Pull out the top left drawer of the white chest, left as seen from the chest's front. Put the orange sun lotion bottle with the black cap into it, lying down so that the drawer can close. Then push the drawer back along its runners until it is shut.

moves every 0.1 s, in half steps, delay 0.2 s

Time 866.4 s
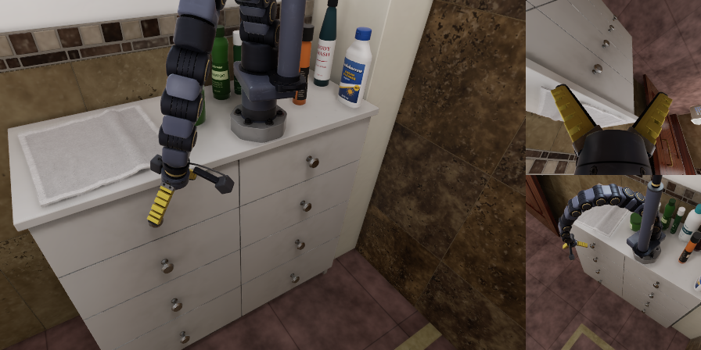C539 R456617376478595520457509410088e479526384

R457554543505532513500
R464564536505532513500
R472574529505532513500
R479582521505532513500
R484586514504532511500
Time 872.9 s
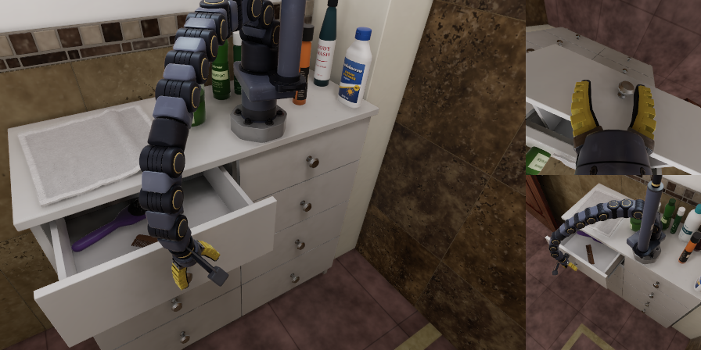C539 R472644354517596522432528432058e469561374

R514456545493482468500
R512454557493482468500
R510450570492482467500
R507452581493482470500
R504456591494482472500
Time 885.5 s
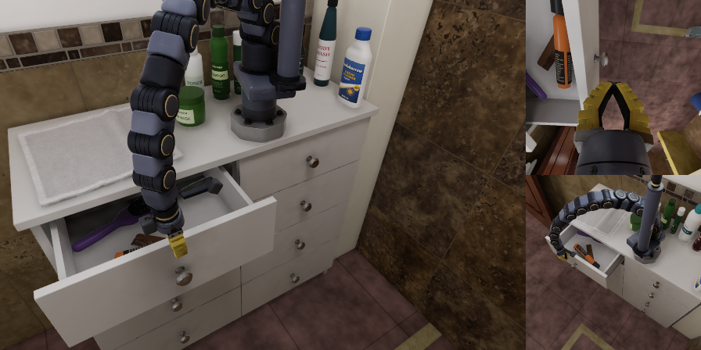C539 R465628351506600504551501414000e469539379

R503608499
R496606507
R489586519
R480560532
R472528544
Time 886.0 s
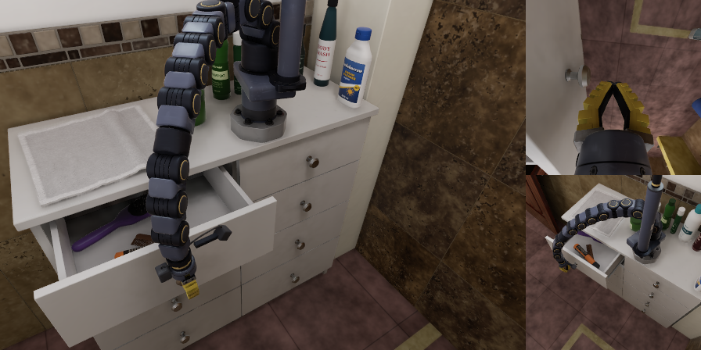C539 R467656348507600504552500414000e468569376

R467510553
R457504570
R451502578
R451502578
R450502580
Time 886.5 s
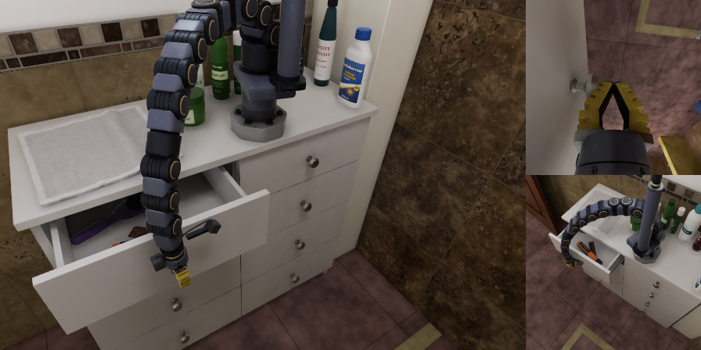C539 R459660361506600503552499415000e461567382

R452502579
R453502577
R454502575
R455502574
R461502561
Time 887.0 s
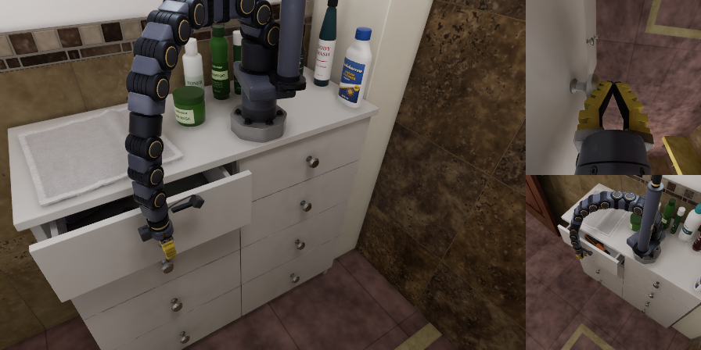C539 R447660380506600503552500415000e450564391

R469502549
R477502538
R480502532
R484502528
R487502522
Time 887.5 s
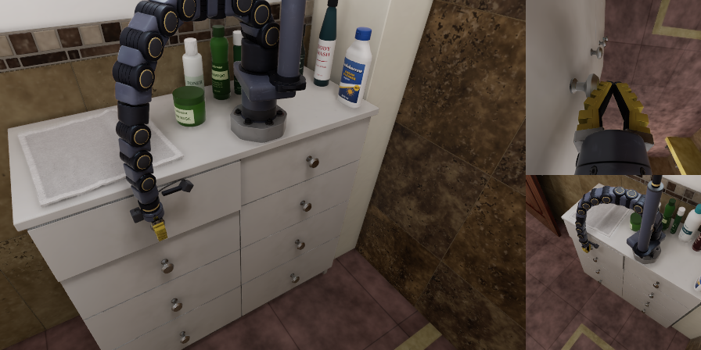C539 R440660391506600504552500415000e443563397

R491502513
hold
hold
hold
hold
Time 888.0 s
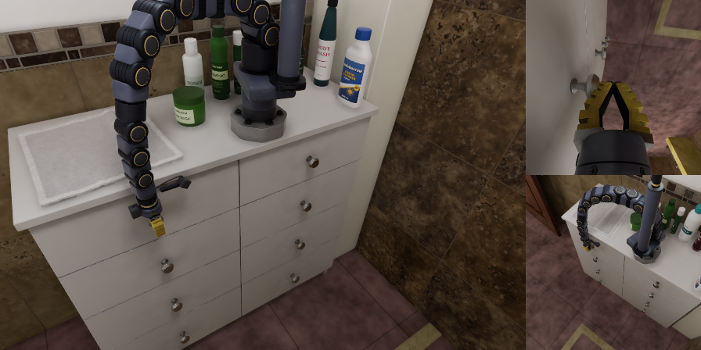C539 R439660393506600504552500415000e442563398

hold
hold
hold
hold
hold
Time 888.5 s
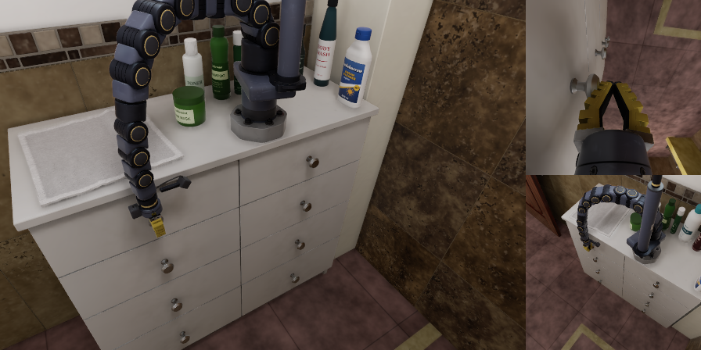C539 R439660393506600504552500415000e442563398

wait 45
R501498498500502500500
R511492483499502502510
R526472457498500504507
R536450440498500504540
R534428443496500503535
R527410453496500503540
R524406460498500504533
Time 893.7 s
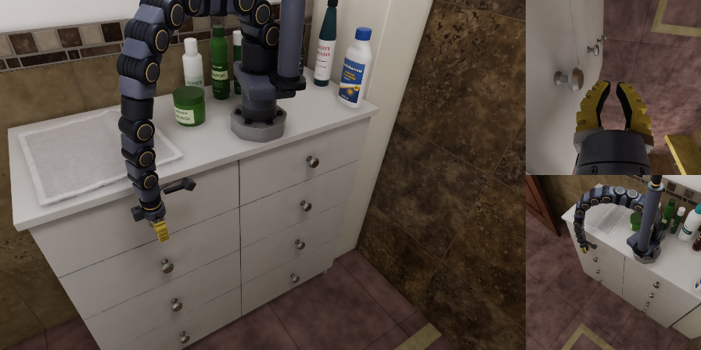C539 R444654385504600503552501415019e449557393

R521414466498500504528
R514434476
R510460485499500502500
R504480493
hold
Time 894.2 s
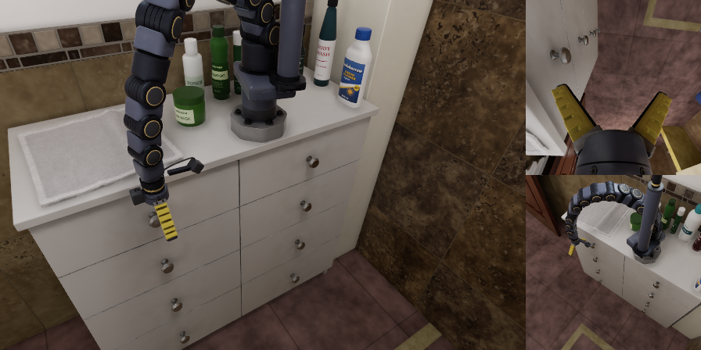C539 R450630375500600500552500414088e463535389

hold
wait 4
R501500498
hold
hold
hold
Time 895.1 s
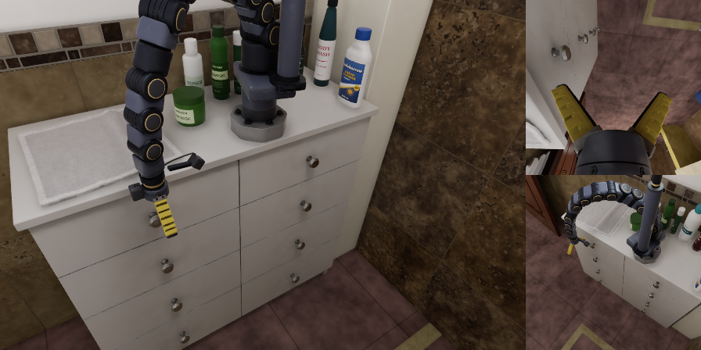C539 R451629374500600500552500414088e464535389

hold
hold
hold
hold
hold
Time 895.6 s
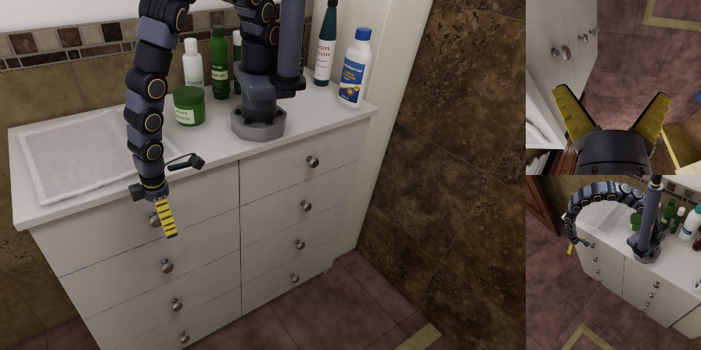C539 R451629374500600500552500414088e464535389

hold
hold
hold
hold
hold
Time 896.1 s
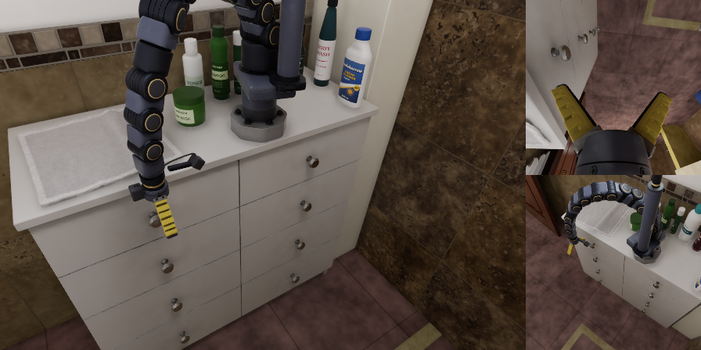C539 R451629374500600500552500414088e464535389

done
